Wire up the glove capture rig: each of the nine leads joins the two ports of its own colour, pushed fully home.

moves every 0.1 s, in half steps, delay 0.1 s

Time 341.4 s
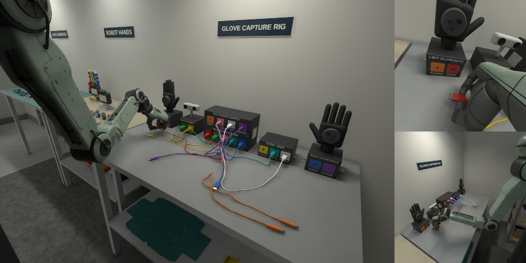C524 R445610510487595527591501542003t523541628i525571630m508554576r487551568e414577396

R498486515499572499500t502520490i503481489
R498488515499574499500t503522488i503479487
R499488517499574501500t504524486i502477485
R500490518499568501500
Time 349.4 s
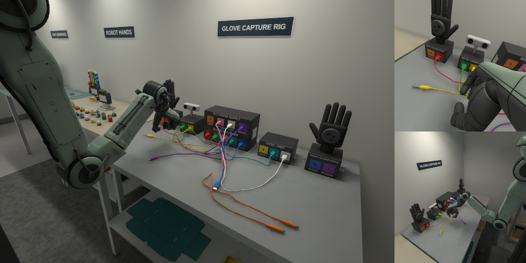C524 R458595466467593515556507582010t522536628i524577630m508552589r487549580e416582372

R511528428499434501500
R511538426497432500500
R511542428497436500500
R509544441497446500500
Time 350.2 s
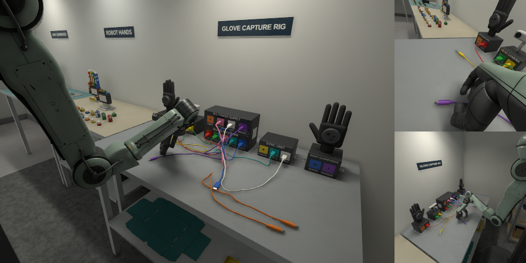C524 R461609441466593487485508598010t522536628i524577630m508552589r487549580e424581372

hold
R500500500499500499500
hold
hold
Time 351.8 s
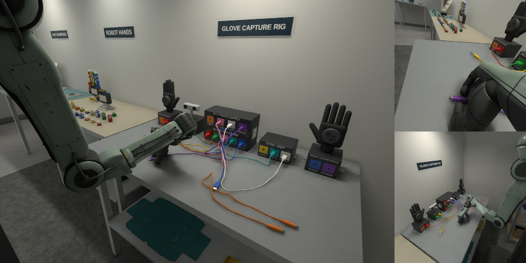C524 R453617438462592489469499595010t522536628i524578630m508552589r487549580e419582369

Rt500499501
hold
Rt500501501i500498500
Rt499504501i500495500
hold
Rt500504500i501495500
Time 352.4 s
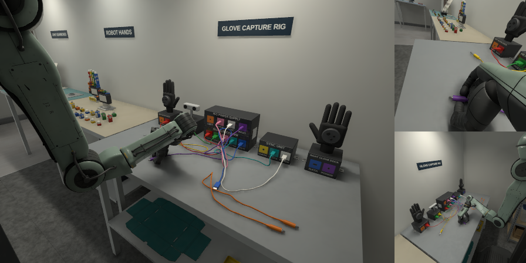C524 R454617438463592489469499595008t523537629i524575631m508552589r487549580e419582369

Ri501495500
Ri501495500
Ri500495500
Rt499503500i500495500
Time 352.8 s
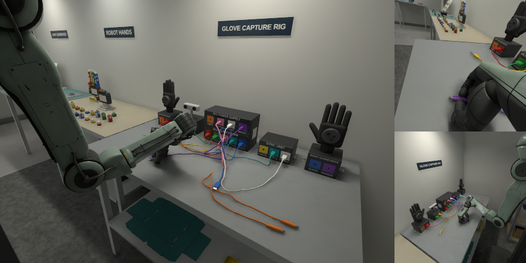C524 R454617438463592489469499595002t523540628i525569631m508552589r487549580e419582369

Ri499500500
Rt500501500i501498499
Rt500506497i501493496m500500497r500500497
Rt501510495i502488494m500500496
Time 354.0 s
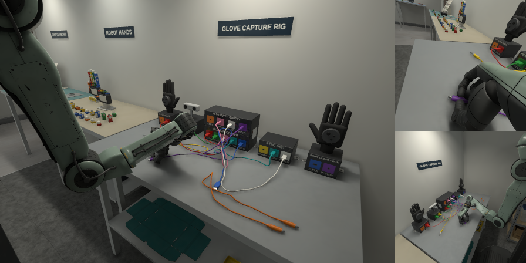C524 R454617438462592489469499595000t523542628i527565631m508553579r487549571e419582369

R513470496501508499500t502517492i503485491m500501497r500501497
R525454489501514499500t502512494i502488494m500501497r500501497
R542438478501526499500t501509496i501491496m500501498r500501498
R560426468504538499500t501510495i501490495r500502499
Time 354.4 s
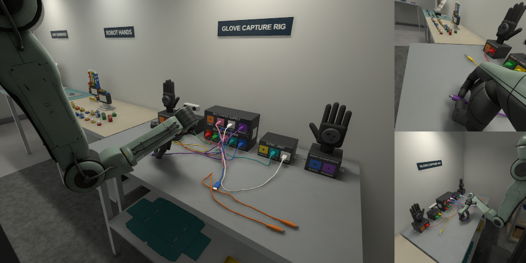C524 R458609437463592493477498597000t523542629i526565631m508554576r487551567e420582369

R576426456501550499500t502513493i501488493
R589430450500560500500t502515492i503486492r500501500
R599438449497566503500t502517491i503484490
R605450449494570505500t502519489i501483488m500500501
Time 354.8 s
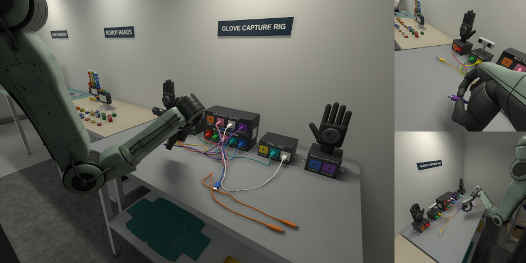C524 R475593428464593510518497598000t523542629i527565631m508554575r487552567e423582367

R611460446496574504500t503520488i503481487
R613464447497578503500i504481487
R615470448499578501500
R616476450499576499500
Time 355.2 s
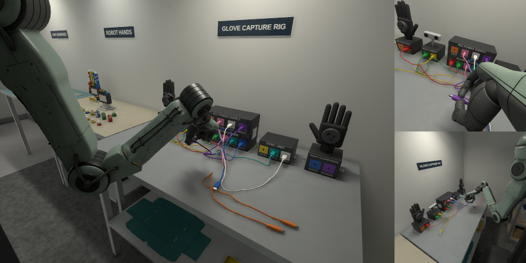C524 R500584417470592527568500573000t523543628i525565631m508554576r487552567e428581365

R616486450499576499500
R616496450499576499500
R617506451497576497500
R617516451497574497500
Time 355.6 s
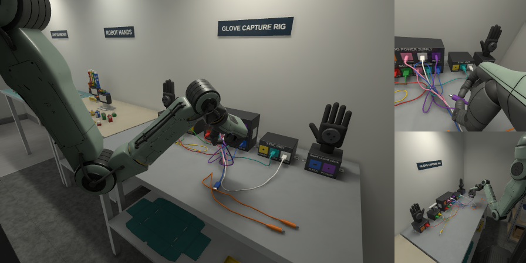C524 R526581406489591539597501524000t523543628i525565631m508554576r487552567e434580364

R617522454497572497500
R618528458499570499500
R618532464497564497500
R616538468497556497500
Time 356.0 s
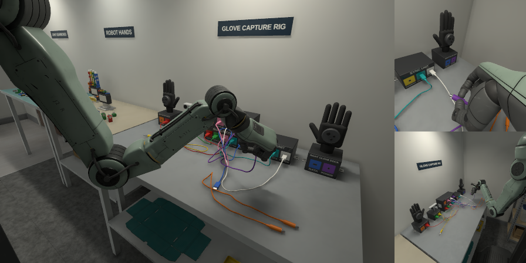C524 R553586396510592539596502472000t523543628i525565631m508554576r487552567e442577366

R605538476497546497500
R587534481497538497500
R562526488497526497500
R539518495499516499500
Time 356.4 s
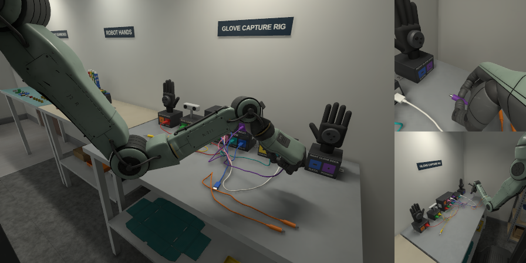C524 R575594390522592533582501443000t523543628i525565631m508554576r487552567e454572370

R518510500499508499500
Rt503518490i504482488
R500500500t502516492i503484490m500500499
Rt501512494i502488492r500500499
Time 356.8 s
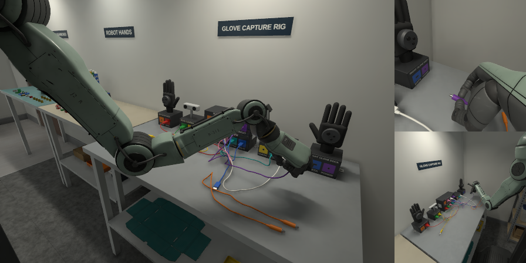C524 R579595390524592532579500439000t523542628i525565631m508554576r487552567e458570371

Rt501509496i502491495
hold
Rr500500501e504506502
Re507512502
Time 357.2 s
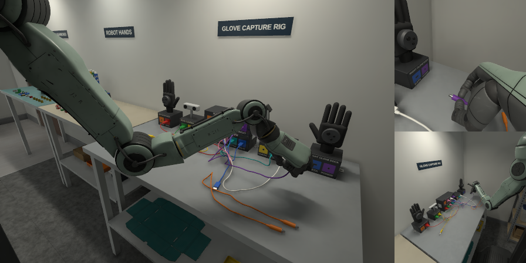C524 R579595390524592531579500439000t523542629i525566631m508554575r487552566e458570371

R500498500e507516502
Re508520503
R500498500e510524502
Re511526503
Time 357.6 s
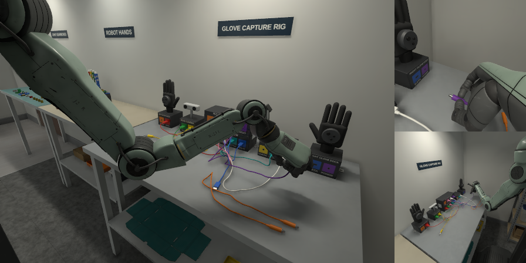C524 R579595390524592531579500439000t523542629i525566632m508554575r487552567e459573371

Re514528504
Re514530504
Re517530504
Re517530504
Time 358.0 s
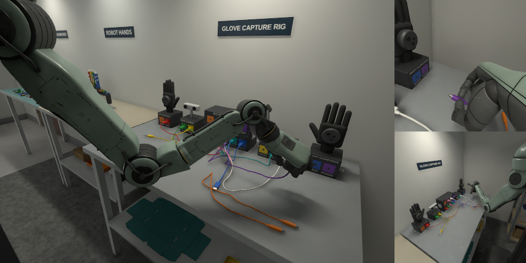C524 R579595390524592531579500439000t523542629i525566632m508554575r487552567e461580372

Re517530504
Re518528505
Re518528505
Re518528505
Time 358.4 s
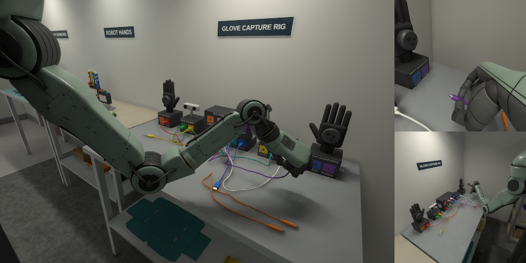C524 R579595390524592531579500439000t523542629i525566632m508554575r487552567e465587373

Re518526505
R500500500e517522504
Re514518504
Re511516503
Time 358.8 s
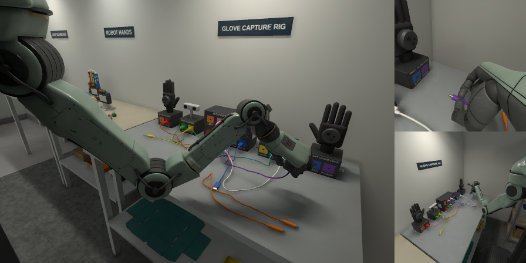C524 R579595390524592531579500439000t523542629i525566632m508554575r487552567e468592373

Re510512502
R500502500
R500502500e504506502
hold
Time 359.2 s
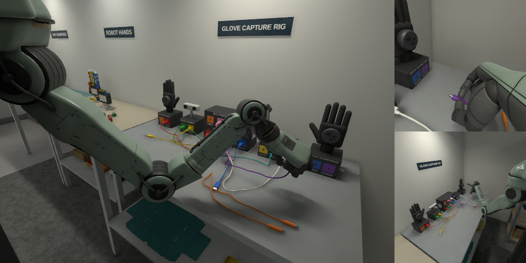C524 R579595390524592531579500439000t523542629i525566632m508554575r487552567e470595374

hold
hold
hold
hold
R513502502499502501500
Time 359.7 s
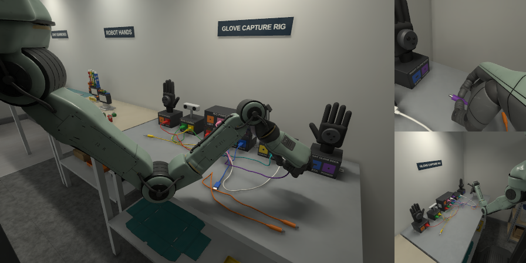C524 R579595390524592531579500439000t523542629i525566632m508554575r487552567e471596374

R531504504
R558506510
R577510511t501511495i501489493m500500501
R587512513500502497500
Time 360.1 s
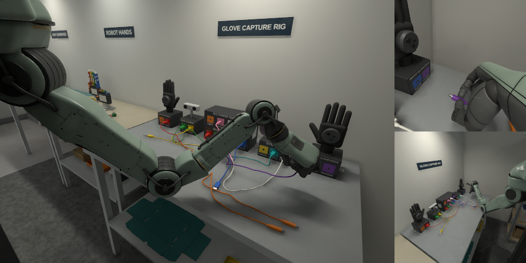C524 R588597392523592531579501438000t523542629i525566632m508554575r487552567e475592375

R588514515t502513494i503488492
R583518514500502497500t502516492i503485490r500499500
R574526514t502518491i503483489
R564532515t503519490i501481487
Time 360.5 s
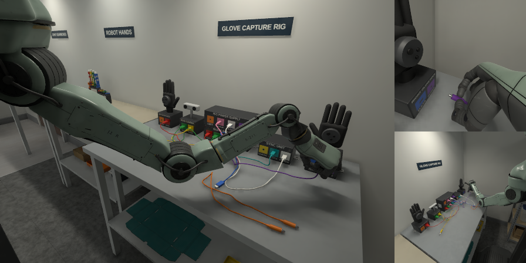C524 R607601395524592530578500438000t523542629i528565631m508554576r487552567e486580377

R547532517499502499500t503520489i502480486
R530530516
R516522512i504481486
R507514507
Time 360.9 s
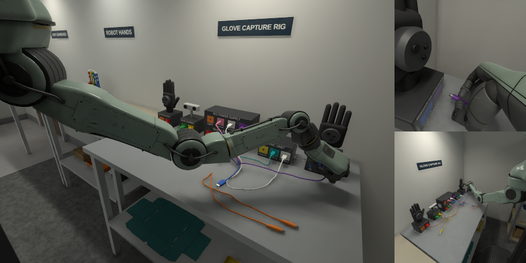C524 R616608398524592530578500437000t523543629i525566632m508554576r487551567e493570379

R504506504501500499500t503518491i504482488
Rt502514493i503486491m500500499r500501499
Rt502509496i502490494m500500498
Rt501509496m500500499
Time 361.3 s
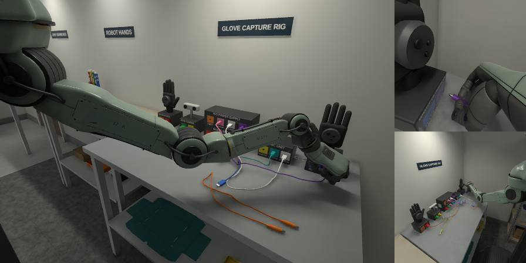C524 R617609399524592530578500437000t524542629i525566632m508554575r487552567e493569380

hold
Rm500500501r500500501
hold
hold
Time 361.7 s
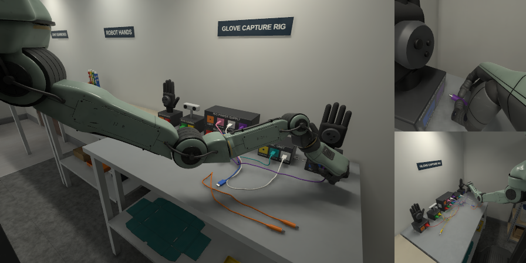C524 R617609399524592530578500437000t524542629i525566632m508554575r487552567e493569380

hold
R503500503497498500500
R508500509494494503500
R513498515493490507500
R515500516493490507500
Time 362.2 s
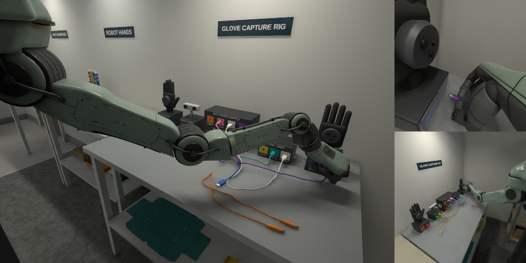C524 R618609400522593528580500439000t524542629i525566632m508554575r487552567e494567380

R512500513494494503500t501510495i501489493r500499500
R508498512i501490494
R505498509
R504500504
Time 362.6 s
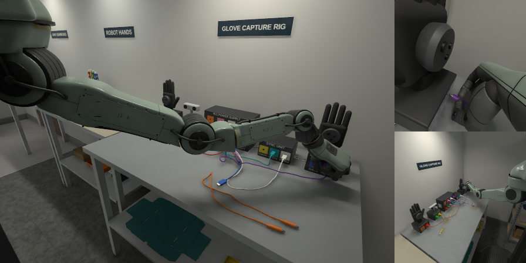C524 R620609403519595526582500443000t524542629i525566632m508554575r487552567e498559382

Ri502489493
Rt502513494i503487492
Rt502515493i503486491
Rt502517491i503484489
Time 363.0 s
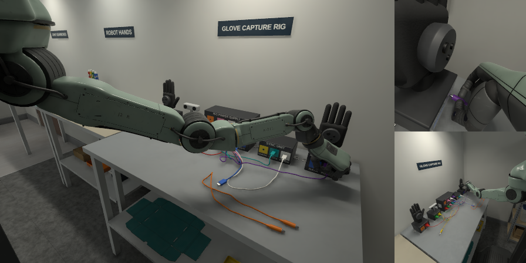C524 R620609403519595526582499443000t523542629i525566632m508554575r487552567e498558383

Rt503521488i505480485
R501498501t503524485i505476482
R500496503t504526485i505475481
R501496504
